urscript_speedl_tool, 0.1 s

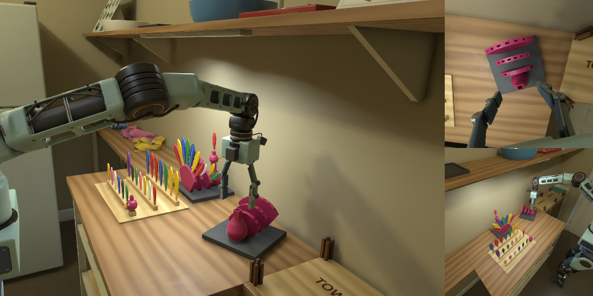R 60 430 973, -1 100 1, 79 1 -61, 88. Base. Camera 1436, 1 27 96, 100 -3 0

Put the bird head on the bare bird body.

speedl(in_tool([0.032, 0.002, 0.160, 0.00, 0.00, 0.00]), a=5)
rq_move(92)
set_base([0.000, 0.000, 0.00])
